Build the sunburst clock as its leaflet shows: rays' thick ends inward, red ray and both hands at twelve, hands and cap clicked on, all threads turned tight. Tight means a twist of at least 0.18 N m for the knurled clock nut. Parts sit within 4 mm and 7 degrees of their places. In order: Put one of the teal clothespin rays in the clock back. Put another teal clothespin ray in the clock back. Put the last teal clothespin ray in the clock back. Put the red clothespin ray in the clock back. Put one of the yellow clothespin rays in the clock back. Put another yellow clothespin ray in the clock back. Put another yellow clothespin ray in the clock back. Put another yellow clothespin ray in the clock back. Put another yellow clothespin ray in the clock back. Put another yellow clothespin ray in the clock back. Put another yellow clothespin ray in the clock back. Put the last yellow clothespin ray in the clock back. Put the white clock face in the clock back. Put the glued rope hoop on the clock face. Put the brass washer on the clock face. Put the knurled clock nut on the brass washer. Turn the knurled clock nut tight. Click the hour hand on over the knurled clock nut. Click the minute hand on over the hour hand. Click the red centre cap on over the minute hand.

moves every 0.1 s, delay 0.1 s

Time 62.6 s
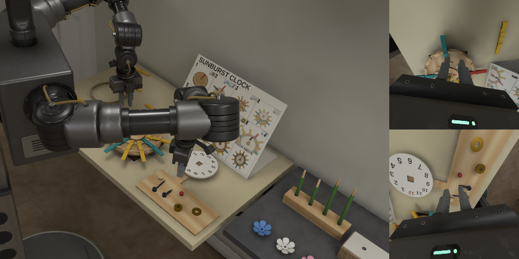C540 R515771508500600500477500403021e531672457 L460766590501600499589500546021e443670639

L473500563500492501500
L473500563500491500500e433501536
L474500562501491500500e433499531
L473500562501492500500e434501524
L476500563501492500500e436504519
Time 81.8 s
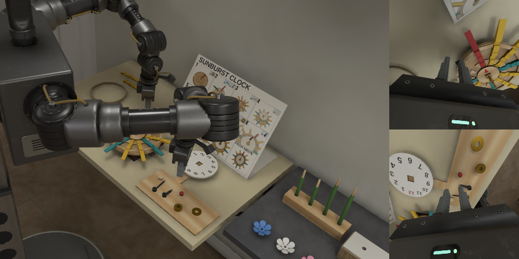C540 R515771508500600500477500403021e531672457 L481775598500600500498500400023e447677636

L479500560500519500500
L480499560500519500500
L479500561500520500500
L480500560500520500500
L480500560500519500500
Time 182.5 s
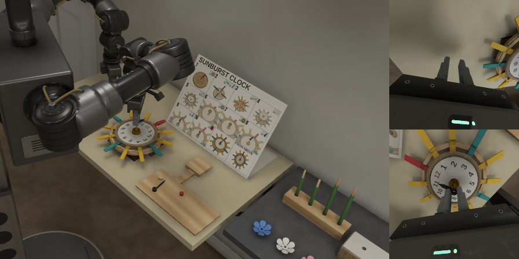C540 R473768566500600500491500400015e502671520 L445770618500600500534500406023e409676660

hold
hold
R500500500500503500500
R501502500500506500500
R501505500
R500509500500502500500
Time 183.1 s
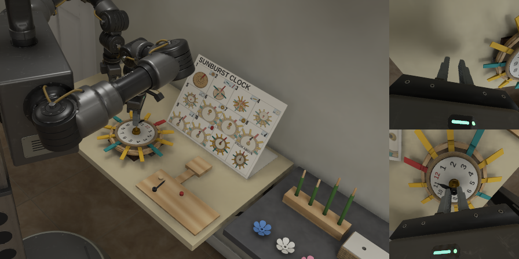C540 R473769566500600500487500401015e502672520 L445770618500600500534500406023e409676660

R500509500
R500508500
R500505500
R500504500
R500502500
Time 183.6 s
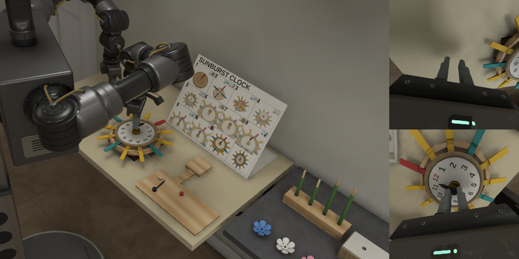C540 R473772566500600500486500401015e502675521 L445770618500600500534500406023e409676660

R500502499
hold
hold
hold
R500503500
R500507500
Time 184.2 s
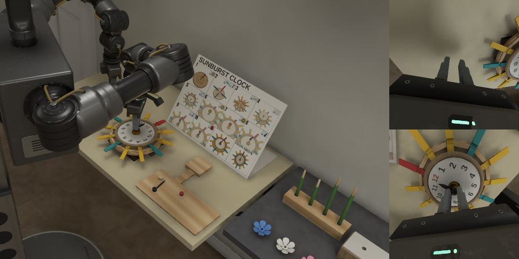C540 R473773566500600500486500401015e502675521 L445770618500600500534500406023e409676660

R500508500
R500507500
R500508500
R500509500
R500509500
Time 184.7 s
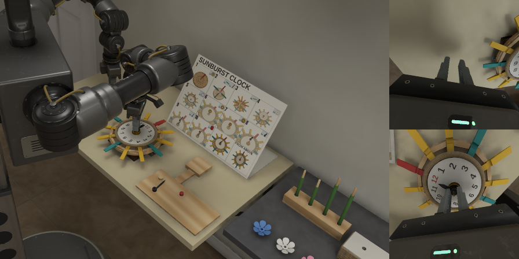C540 R473775566501600500486500401015e502677521 L445770618500600500534500406023e409676660

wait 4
R500505500
R500502500
R500500500
R500498500
R500497500
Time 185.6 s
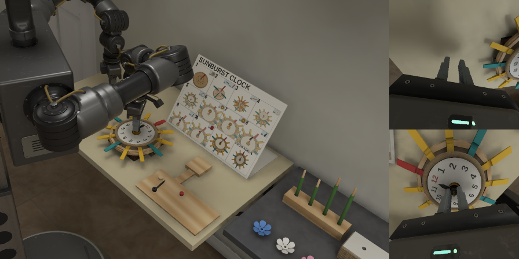C540 R473775566501600500486500401015e502677521 L445770618500600500534500406023e409676660

hold
hold
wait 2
R500500500
R500501500500500500510
hold
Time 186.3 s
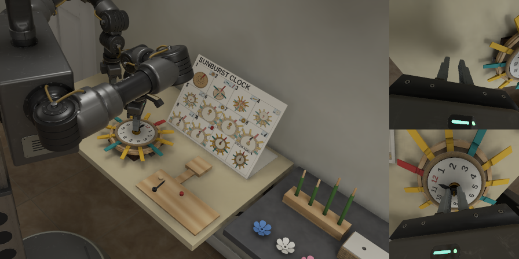C540 R474775566500600500486500401015e502677521 L445770618500600500534500406023e409676660

hold
hold
R500500500
R499495499
R500489498
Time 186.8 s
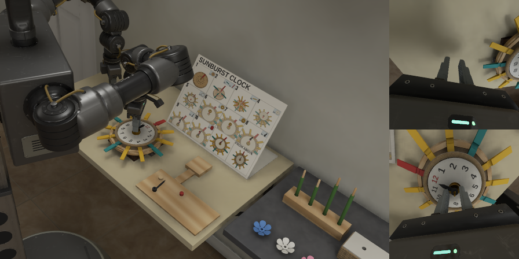C540 R474775566500600500486500401025e502677521 L445770618500600500534500406023e409676660

R502480493
R505477484500499500500
R511485466500496501500e522484473
R517498448500494501500e529490462
R520507438500494500500e533498455
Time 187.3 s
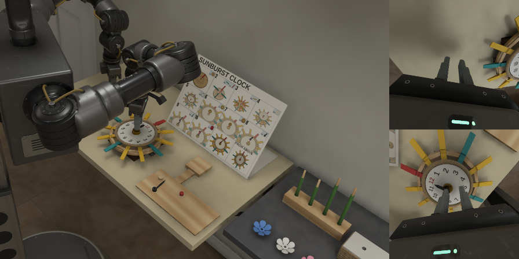C540 R477767557500600500489500401025e507670515 L445770619500600500534500406023e409675660

R520510436500494500503e531504452
R520510437499493500500e529505450
R520511438499493500500e526506448
R520510437499493500500e524504444
R519512437500493500500e520508442
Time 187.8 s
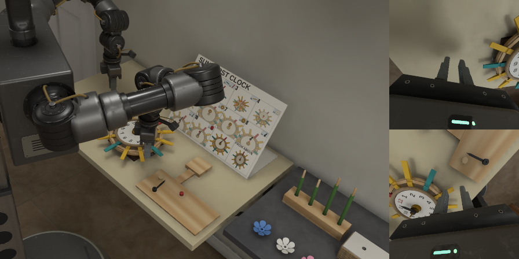C540 R487772527500600500501500400028e522671492 L445770619500600500534500406023e409675660

R517516444500494500500e516511446
R514520455500496500500
R509523472499497500500
R504524488
R501516497
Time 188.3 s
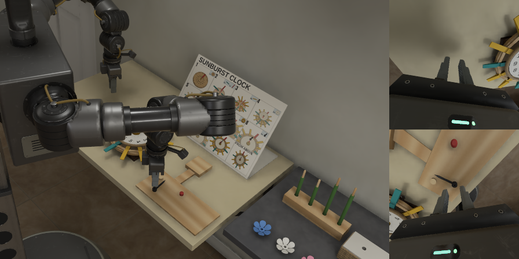C540 R494781505500600500509500400028e530678468 L445770618500600500534500406023e409675660

hold
hold
hold
hold
hold
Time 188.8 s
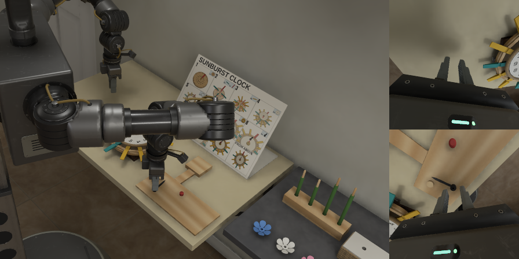C540 R495784504500600500509500400028e530681468 L445770618500600500534500406023e409675660

R500507501
R499513501
R499514501
R500511500
R500506500
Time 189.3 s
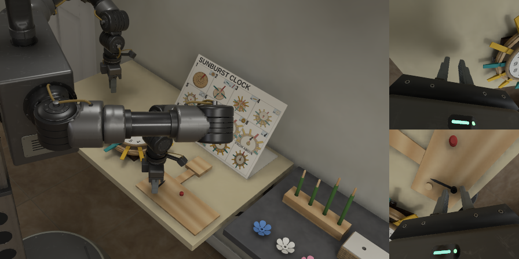C540 R494788505500600500509500400028e530685468 L445770618500600500534500406023e409675660

hold
R500501500
R500501500500500500480
hold
hold
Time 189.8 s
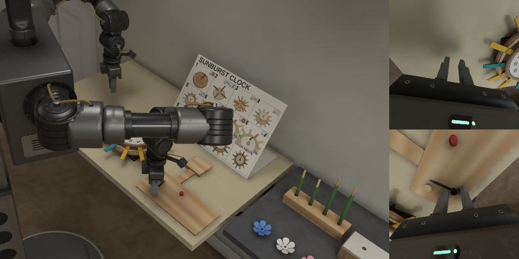C540 R495789505500600500509500400028e530686468 L445770618500600500534500406023e409675660

hold
hold
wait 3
R500485500
R499471503
R495462514500502500500
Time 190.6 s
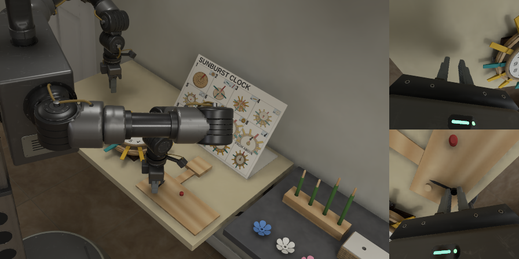C540 R495788505500600500509500400015e530685468 L445770618500600500534500406023e409675660

R491463527500503500500e494466527
R486472545500504501500e489473543
R482482557500505501500
R479488563500506500500
R480488563500506500500
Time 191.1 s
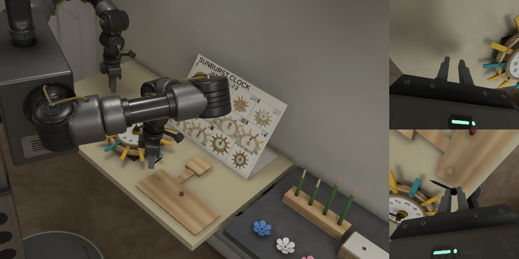C540 R489773521500600500503500400015e526672483 L445770618500600500534500406023e409676660

R480489563500506500500
R480489563501507500500e471494550
R480489562501507500500
R481491560501506500500
R484499548500504500500
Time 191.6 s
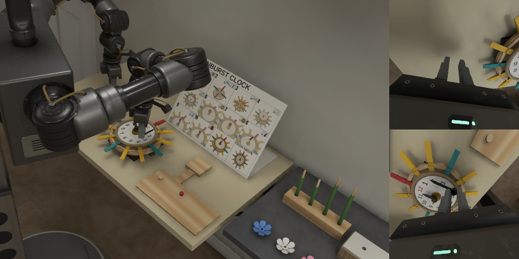C540 R479767552500600500492500400015e512669509 L445770618500600500534500406023e409675659

R489506533501503500500
R495507516
R499503505
hold
hold
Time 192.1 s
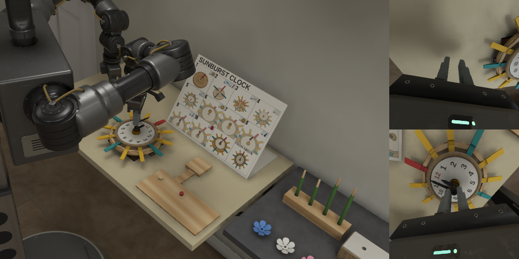C540 R474768566500600500487500401015e503672520 L445770618500600500534500406023e409675660

hold
hold
hold
hold
hold
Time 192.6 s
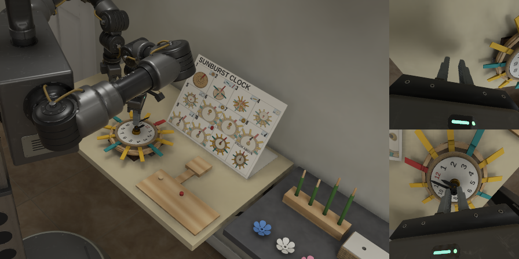C540 R474768566500600501487501401015e503672519 L445770618500600500534500406023e409675660

hold
R500500500499501499500
R500501499
R500502499
hold
R500501500
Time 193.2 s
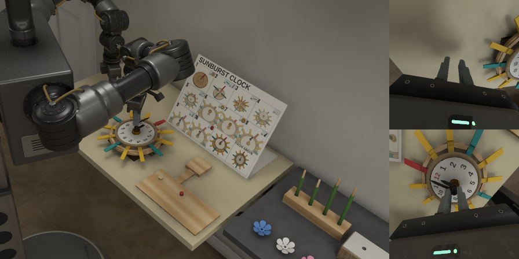C540 R474768566500600500487500401015e503672520 L445770618500600500534500406023e409675660

R500502500
hold
R500502500
hold
hold
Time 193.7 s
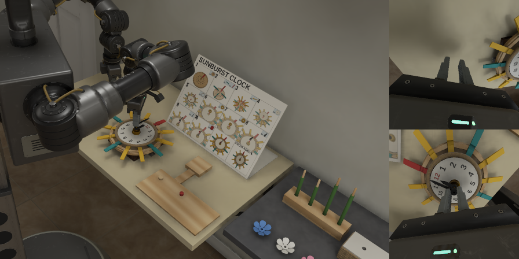C540 R473769566500600500487500401015e503673520 L445770618500600500534500406023e409675660

hold
R501506499
R501511499
R501512500
R501509500
R500507500
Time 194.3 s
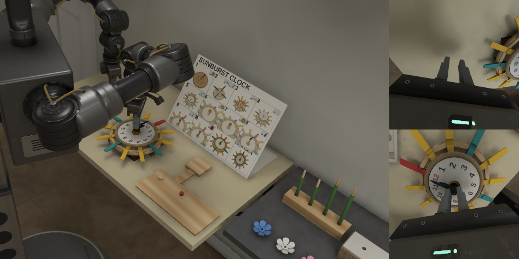C540 R473772566500600500487500401015e503675520 L445770618500600500534500406023e409675660

R500509499
R501509499
R501509499
hold
hold
hold
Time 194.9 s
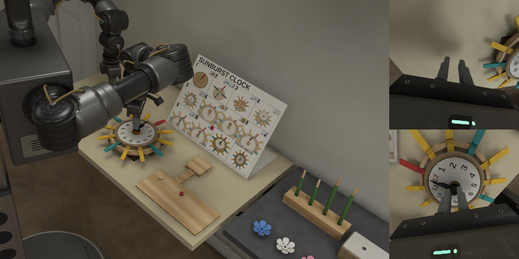C540 R473773566501600500487501401015e503676520 L445770618500600500534500406023e409676660

R501505499
R501502499
R501499499
R501498499
R500497500
hold
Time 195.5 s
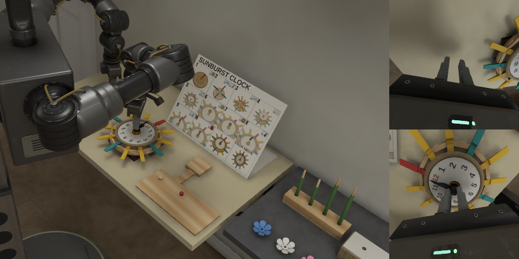C540 R474773566500600500487500401015e503675520 L445770619500600500534500406023e409676660

hold
R500498499
hold
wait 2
R500500500
R500501500500501500510
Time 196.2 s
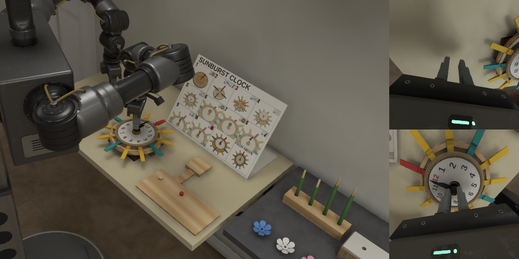C540 R474772566500600500487500401015e503675520 L445770618500600500534500406023e409675660

hold
R500500499500500500500
hold
R500499500
R500495500
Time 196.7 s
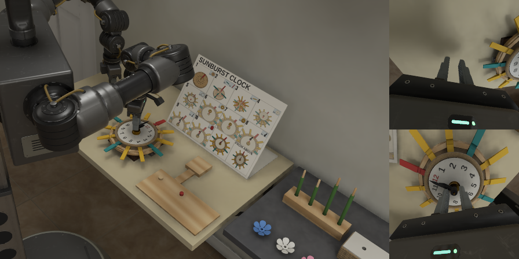C540 R474772566500600500486500401025e503675520 L445770618500600500534500406023e409675660

R501489499
R505484491500499500500e505483492
R511483482500497500500e512482484
R521491467500494500500e523488471
R530500454500491500500e531496460
